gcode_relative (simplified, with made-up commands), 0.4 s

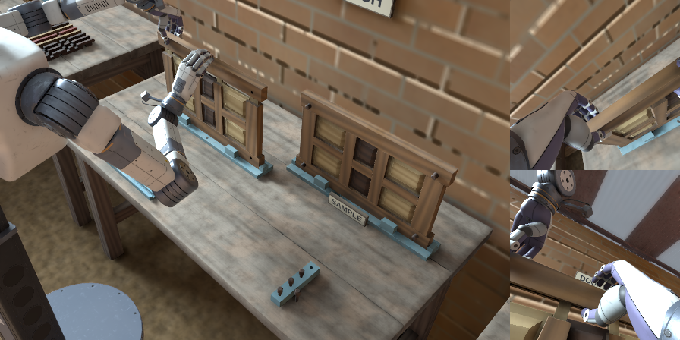R 646 -114 302, 100 -9 5, -6 -14 99, 53, tips 15 12 125, 21 80 126, 4 80 125, -13 81 121, -28 83 109. L 698 54 311, 0 0 -100, -97 23 0, 20, tips 15 -28 124, 22 -62 125, 4 -63 125, -13 -62 122, -28 -62 109. Base. Camera -447 -1008 1098, 63 40 -66, 55 -84 1

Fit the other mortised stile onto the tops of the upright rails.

T1 G91 G1 X-28.3 Y1.7 Z1.8 A0.1 B2.2 C0.0 S46.7
T1 M100 (thumb) -0.1 -1.6 0.1
T1 M100 (index) 0.0 -4.9 0.0
T1 M100 (middle) 0.0 -5.1 0.0
T1 M100 (ring) 1.0 -5.1 0.0
T1 M100 (little) 0.1 -5.9 0.0
T2 G91 G1 X0.0 Y0.0 Z0.0 A0.0 B0.0 C0.0 S5.2
